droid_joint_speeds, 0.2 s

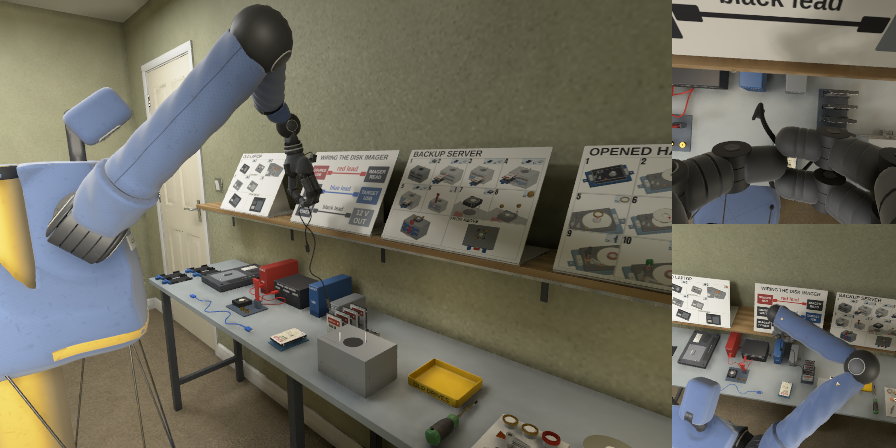R joints 139 30 -113 116 -70 27 -109, 681 -83 443, 22 5 -97, 24 -97 0, 0, tips 0 -9 159, 15 4 161, -15 5 159. Torso joints 621. Base. Camera 142 -1267 621, 47 86 -18, 87 -48 -3

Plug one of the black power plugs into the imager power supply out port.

[-0.12, -0.20, 0.10, 0.04, 0.06, -0.07, 0.27, 1.00, 0.000, 0.000, 0.000, 0.000, 0.000, 0.000, 0.000, 0.000, 0.000, 0.000, 0.000, 0.000, 0.00]
